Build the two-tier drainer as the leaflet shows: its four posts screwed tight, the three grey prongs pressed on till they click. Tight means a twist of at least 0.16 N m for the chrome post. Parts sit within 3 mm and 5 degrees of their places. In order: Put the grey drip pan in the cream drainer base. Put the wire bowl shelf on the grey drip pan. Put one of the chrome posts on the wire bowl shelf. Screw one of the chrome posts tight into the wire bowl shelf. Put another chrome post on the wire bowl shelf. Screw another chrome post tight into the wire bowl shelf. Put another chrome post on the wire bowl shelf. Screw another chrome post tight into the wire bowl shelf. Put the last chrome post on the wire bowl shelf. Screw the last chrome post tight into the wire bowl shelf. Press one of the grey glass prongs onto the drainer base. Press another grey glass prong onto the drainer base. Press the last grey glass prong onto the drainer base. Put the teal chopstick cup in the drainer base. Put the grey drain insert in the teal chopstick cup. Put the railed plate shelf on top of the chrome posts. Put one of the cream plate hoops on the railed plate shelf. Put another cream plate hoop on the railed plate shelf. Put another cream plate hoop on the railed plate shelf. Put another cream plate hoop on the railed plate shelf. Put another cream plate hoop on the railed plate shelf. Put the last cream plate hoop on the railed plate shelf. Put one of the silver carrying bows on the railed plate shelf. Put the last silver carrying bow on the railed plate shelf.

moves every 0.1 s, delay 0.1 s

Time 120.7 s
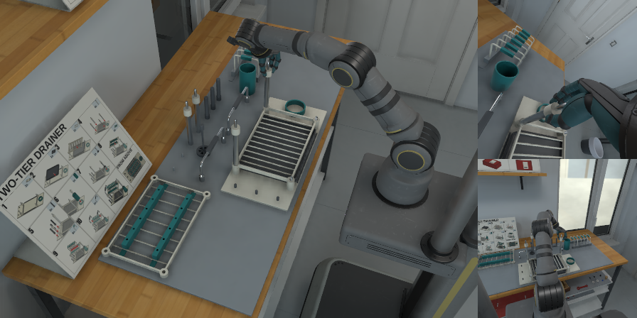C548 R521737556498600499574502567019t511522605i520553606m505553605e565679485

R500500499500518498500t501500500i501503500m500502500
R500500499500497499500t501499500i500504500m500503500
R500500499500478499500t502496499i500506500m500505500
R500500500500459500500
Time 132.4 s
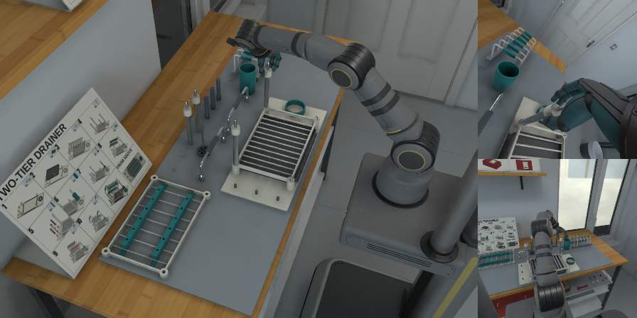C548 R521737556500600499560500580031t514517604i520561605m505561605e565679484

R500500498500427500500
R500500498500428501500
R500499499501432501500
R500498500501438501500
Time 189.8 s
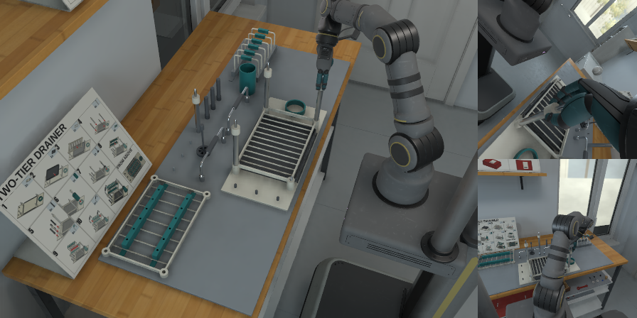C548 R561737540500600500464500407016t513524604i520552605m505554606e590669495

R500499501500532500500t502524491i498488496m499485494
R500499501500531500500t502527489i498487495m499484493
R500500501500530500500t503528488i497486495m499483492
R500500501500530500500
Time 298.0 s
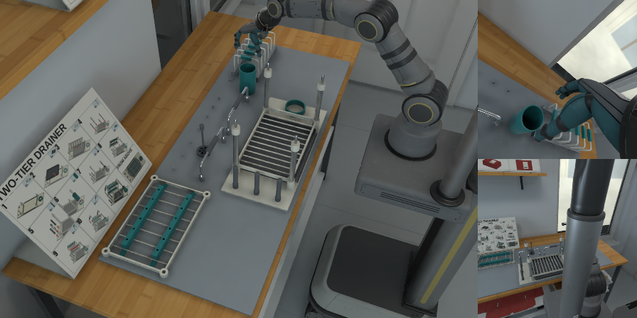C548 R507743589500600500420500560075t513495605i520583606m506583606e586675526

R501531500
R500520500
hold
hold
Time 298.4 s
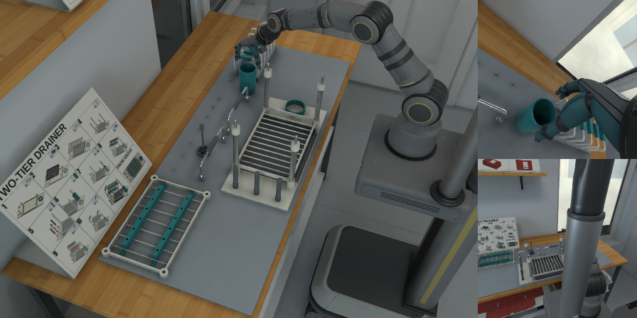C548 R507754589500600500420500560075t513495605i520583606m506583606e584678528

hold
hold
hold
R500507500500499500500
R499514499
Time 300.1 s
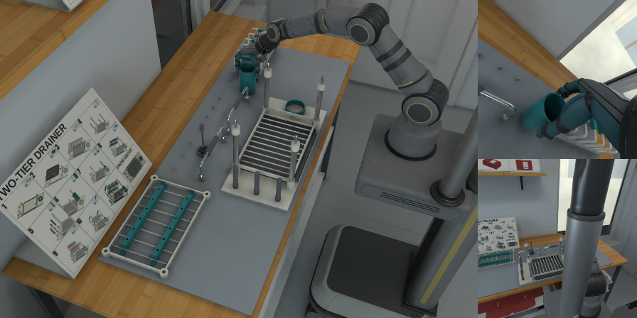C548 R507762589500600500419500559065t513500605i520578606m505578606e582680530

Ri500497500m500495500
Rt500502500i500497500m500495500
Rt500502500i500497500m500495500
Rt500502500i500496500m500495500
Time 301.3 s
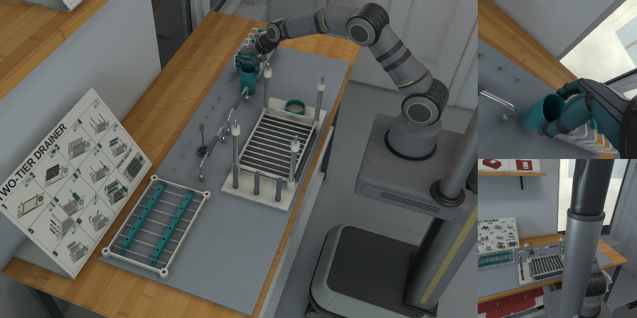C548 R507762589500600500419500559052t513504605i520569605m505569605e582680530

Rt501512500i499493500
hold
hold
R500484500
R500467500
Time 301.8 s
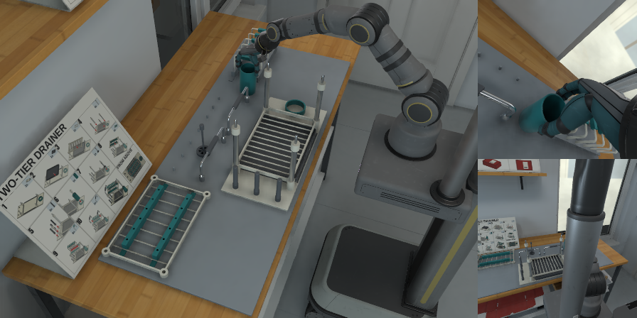C548 R507762589500600500419500559052t513504605i520569606m505568605e582680530

R500447500
R501435500500499500500
R505435498500497500500
R510442493499493500500
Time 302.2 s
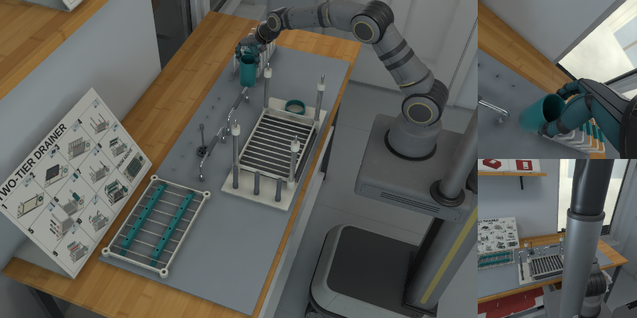C548 R506752589500600500419500559052t513504605i520568606m505568605e585676527

R518457488500488500500
R525471483500483500500
R532484478500478500500
R536492475500475500500
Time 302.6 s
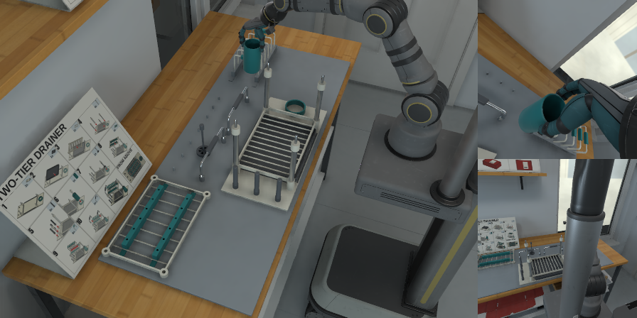C548 R511735586500600500414500550052t513504605i520568606m505568605e592670525

R538497473499474500500
R539499473499473500500
R539500473499473500500
R539500473500473500500
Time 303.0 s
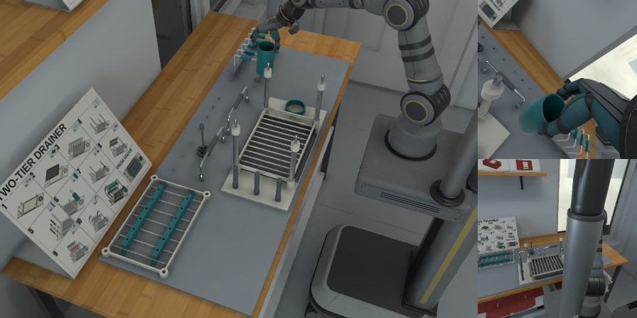C548 R520733580500600500405500530052t513504605i520568606m505568605e603664524

R539500472500472500500
R538501472500473499500
R537504474499474499500
R534508476499476499500
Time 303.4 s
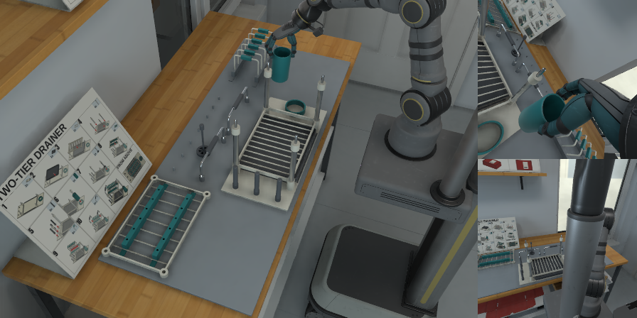C548 R533733570500600501400500499052t513504605i520568606m505568605e611661520

R529513480499479500500
R523518484499484500500
R517523488499488500500
R512527492499491499500
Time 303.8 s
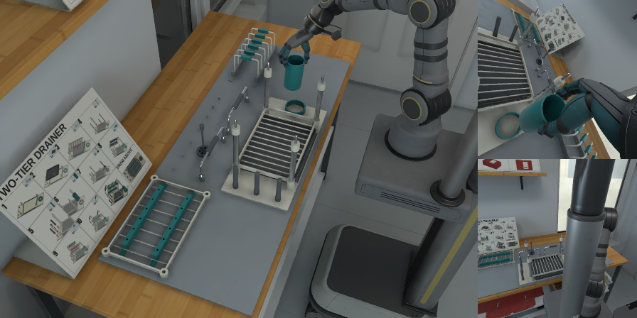C548 R543736564500600500403500476052t513504605i520568606m505568605e614659518

R508531494
R505533497500496499500
R504532498
R502528499500499500500
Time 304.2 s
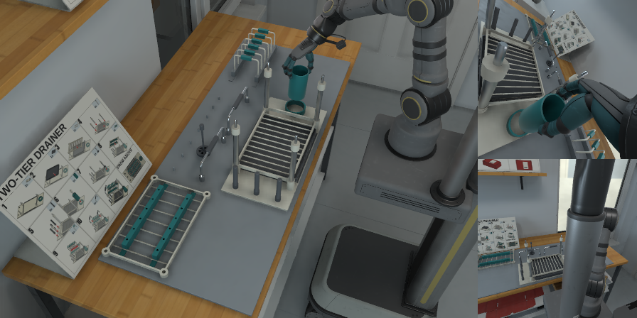C548 R546743561500600500405500469052t513504605i520568606m505568605e613660520

R501519500
hold
hold
R500501500
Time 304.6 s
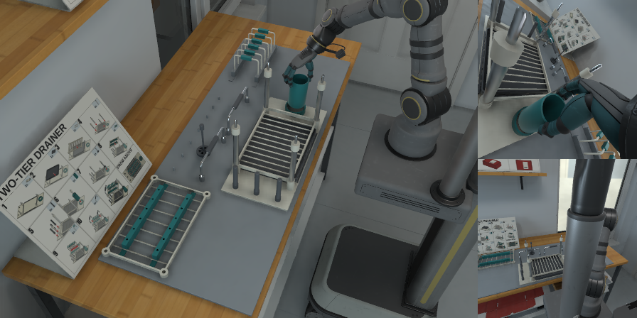C548 R547752561500600500405500467052t513504605i520568606m505568605e612661523

Rt499512499i500494499
hold
hold
hold
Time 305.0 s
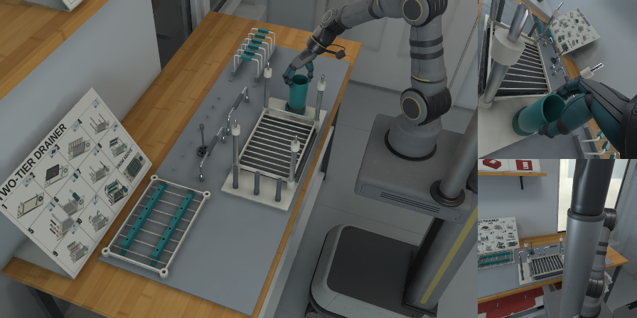C548 R547752561500600500405500467052t512504605i520568605m505568605e611661523

hold
R498503500501500499500t501512500
R496505500501500498500
R496508500
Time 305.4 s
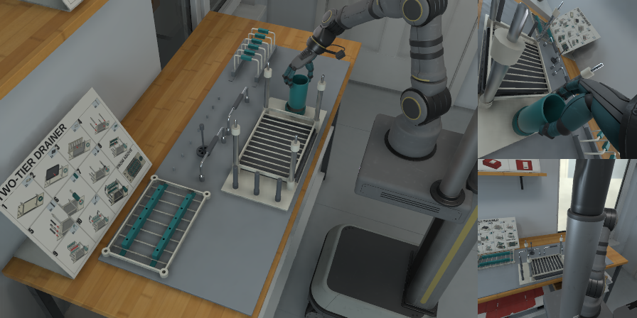C548 R547752561501600500405501468052t512504604i520568605m505568605e611661523

R496508500
R498508500501500499500e493502502
R498508500e494502501
R499506500t502512500
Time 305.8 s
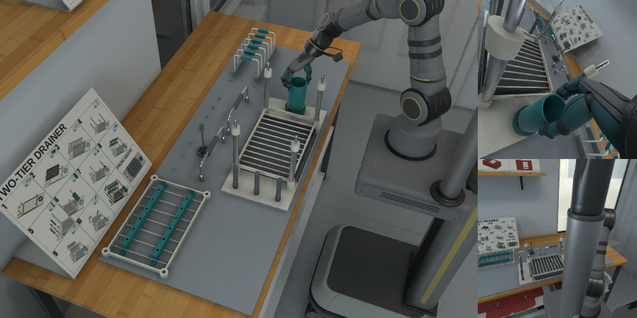C548 R546755561502600501405502468052t512504604i520568605m505568605e610662524

hold
hold
hold
hold
hold
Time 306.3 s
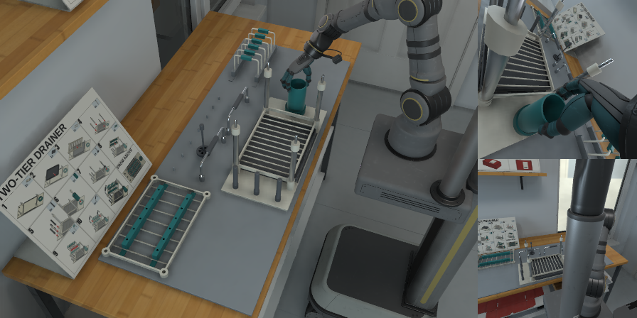C548 R545756561503600501405503468052t513504604i520568605m505568605e609662524

R500504501
R500508501
R500511501
R500511500t500509500i499496500m500496499
R500508500t500503500i500499500m500499500
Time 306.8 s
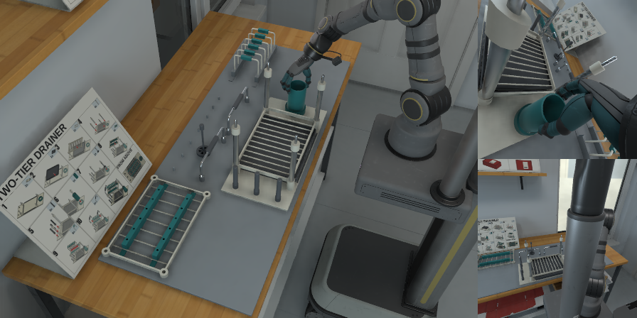C548 R545758561503600501405503468052t513504604i520568605m505568605e608663525

Rt500499500i500501500m500501500
Rt500499500i500501500m500501500
Rt500498500i500502500m500502500
Rt500498500i500503500m500503500
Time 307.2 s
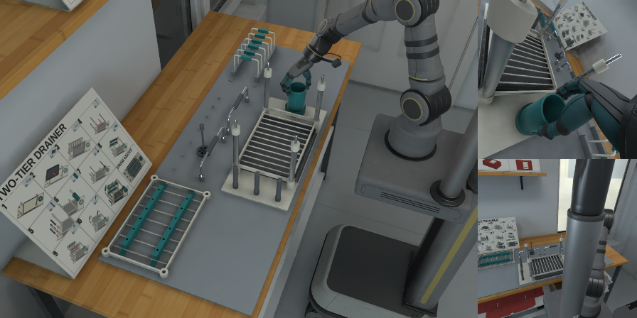C548 R546760561503600501405503468055t513502604i520570605m505569605e608663526

Rt500495500i500507500m500507500
Rt500492500i500512500m500512500
Rt500495500
Rt500499500
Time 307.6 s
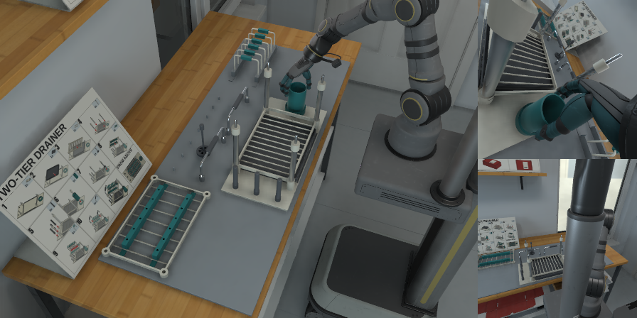C548 R546760561503600501405503468072t513495604i520580606m505579605e608663526

Rt500502500
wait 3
R500485500
R499471501
R495459503500501500500
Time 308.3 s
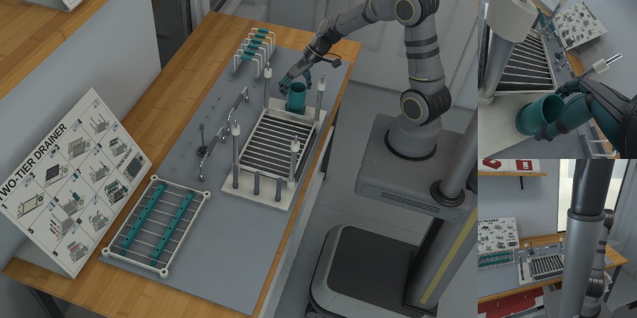C548 R546760561503600501405503468074t513496604i520583605m505582605e608663526

R488457507499503500500t499503500i500497500m500497500
R475464515499506500500t499509500i500491500m500491500
R461474523499510501500t500512500i500488500m500488500
R449485530500513501500t500511500i500488500m500488500
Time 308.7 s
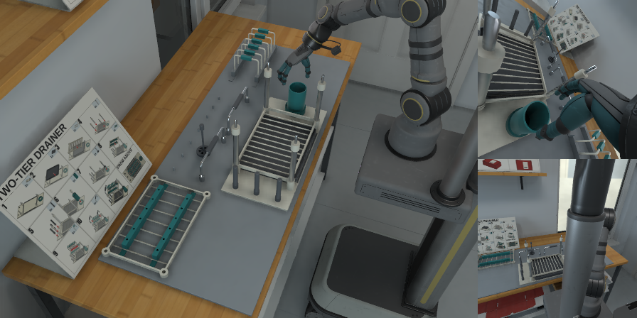C548 R543747562502600501405503470067t513500605i520579605m505579605e610661522

R440493533500515502500t500511500i500488500m500488500
R436497534500516502500t500511500i500489500m500489500
R435499532500516502500t500509500i500495500m500495500
R437499523500514502500t500503500i500496500m500496500
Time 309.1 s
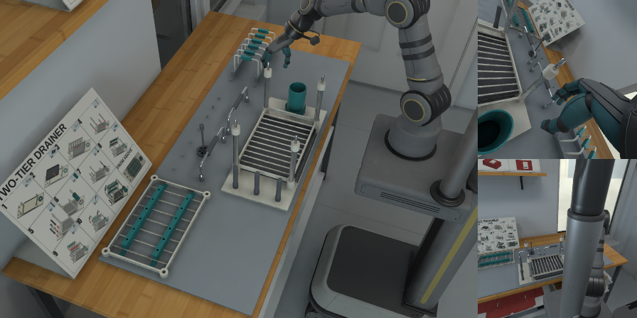C548 R529744570502600500402502481041t513512605i520565605m505565605e602666528

R441499511500512502500t500503500
R446497494t500502499i499497499m500497499
R451496479501505502500t500502500i500499500m500499500
R456494462501502501500
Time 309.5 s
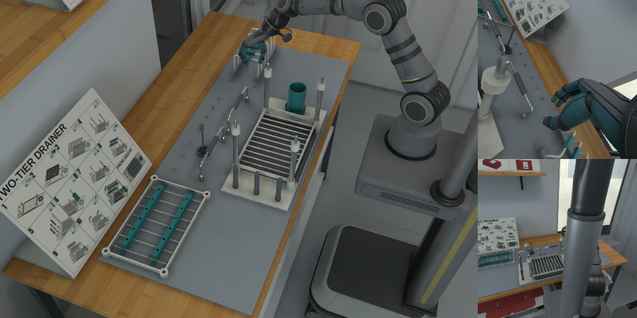C548 R509743576501600499400501496028t513519605i520559605m505559605e591674532

R460493449501499501500
R463493440500497501500
R465492435500496501500
R466492433500495500500
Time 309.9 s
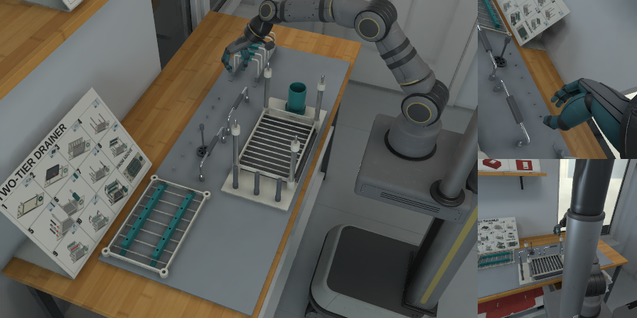C548 R496742563500600500400500497027t513519605i520559605m505559605e586675527

R466492432500495500500
R466492432500495500500
R466492432500495500500
R467492432500495500500
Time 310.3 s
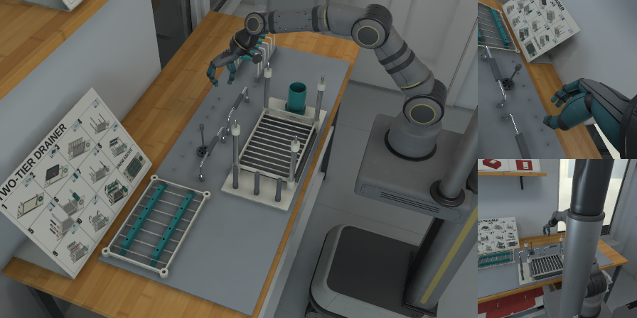C548 R487740546500600500400500493027t513519605i520559605m505559605e582676519

R468493433500495501500
R471499440500495501500
R476507451
R484518468
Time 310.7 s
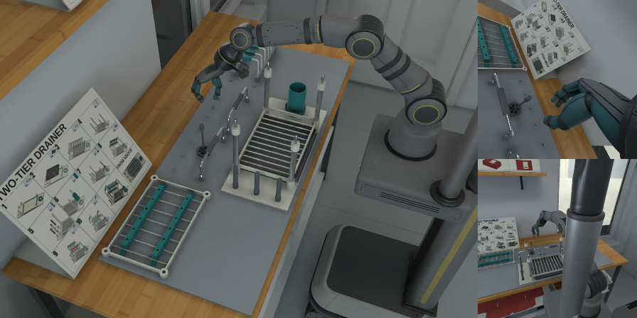C548 R476737523500600500401500487027t513519605i520559605m505559605e577679512

R491527483
R497530493499499500500
R499527498
R500518500
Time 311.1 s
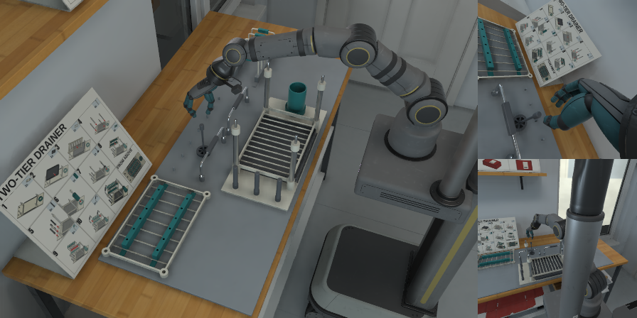C548 R471744515500600500401500485027t513519605i520559605m505559605e573683509

hold
hold
R501501501
hold
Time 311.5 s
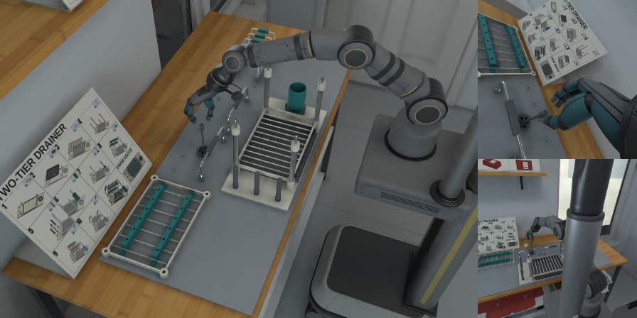C548 R471749515500600499401500485027t513519605i520559605m505559605e572684510

hold
hold
R501508501501500500500
R501517501
R501522501
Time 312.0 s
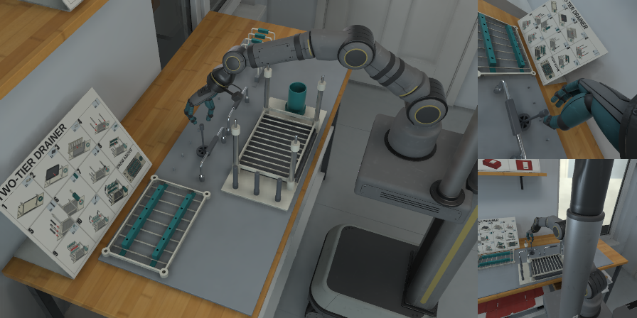C548 R472750515500600500401500485027t513519605i520559605m505559605e572684510

R500522501
R500515501
hold
hold
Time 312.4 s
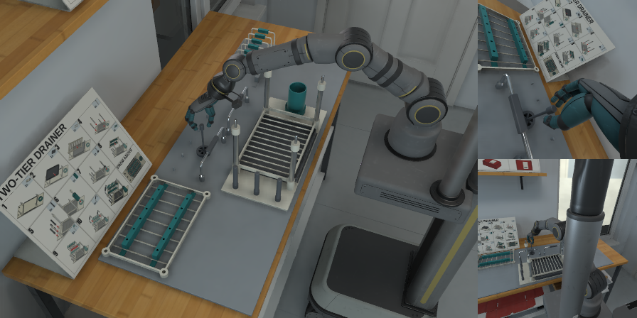C548 R472756515500600500401500485027t513519605i520559605m505559605e571685510

Rt500503500i500497500m500497500
R501500501t500505500i500494500m500495500
Rt500505500m500495500
Rt500505500i500494500m500495500
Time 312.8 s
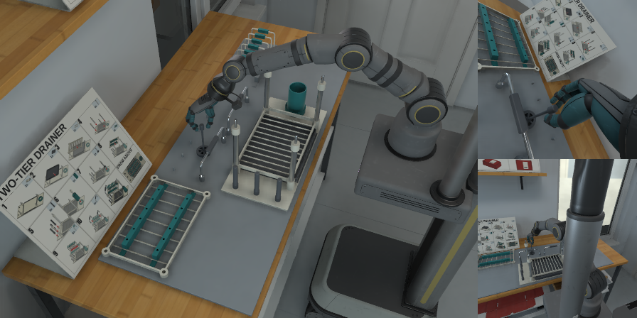C548 R472756515500600500401500485020t513523605i520555606m505556605e571686510

Rt500505500i500494500m500495500
Rt500505500i500494500m500495500
Rt500505500i500494500m500495500
Rt500501500i499498500m500495500
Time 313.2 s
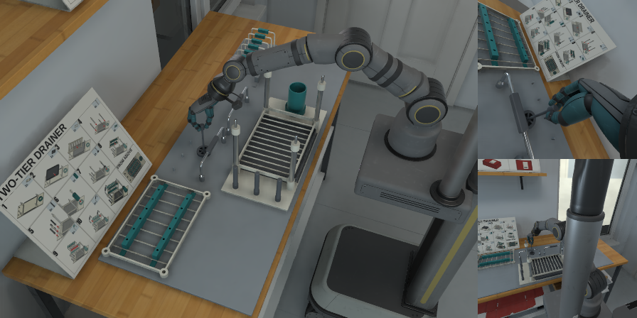C548 R472756515500600500401500485010t513527605i521550606m505550605e571686511

Rt500502499i499498499m500499499
Rt500507498i499496499m500499499
Rt501512496i499494498m500497498
Rt501514496i499493498m500495498
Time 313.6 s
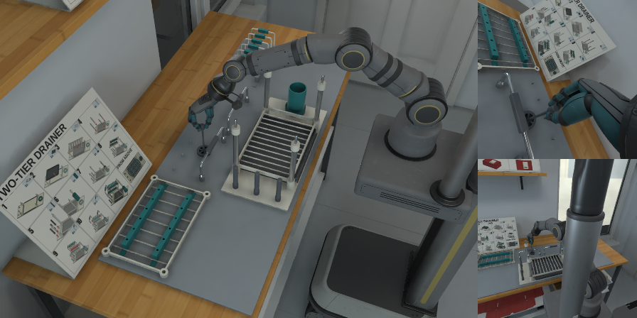C548 R472756515500600500401500485008t512528605i520548606m505549605e571686511

hold
Rt502512496i498493497
Rt502510497i498494498
Rt501508498m499496498
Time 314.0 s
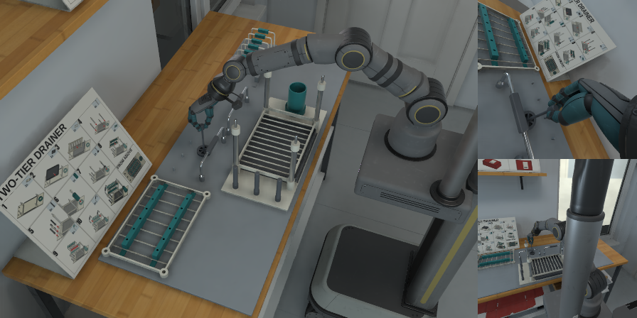C548 R472756515500600500401500485006t512529605i521548606m506549605e571686511

hold
hold
R500484500t502509497i499495498
R500468500
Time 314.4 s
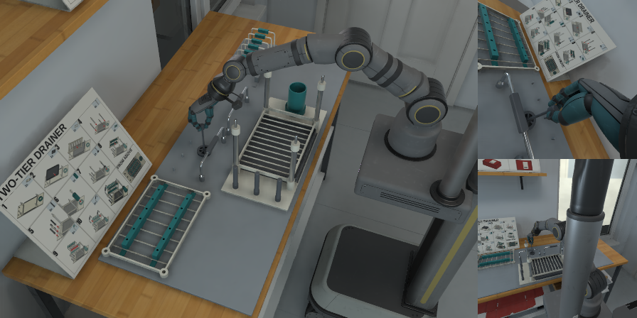C548 R472756515500600500401500485007t512529605i520548606m505548605e571686511

R500448500e508487492
R501436501
R502431504
R505433509500501500500
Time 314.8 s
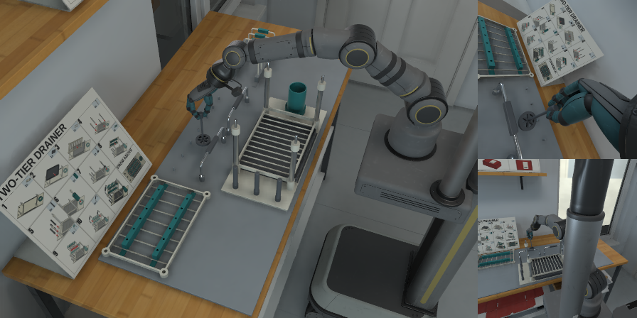C548 R472742515500600501401500485007t513529605i521548606m505548605e573683509

R510444519
R515456530500502500500
R522472544500503500500
R528483555500504500500
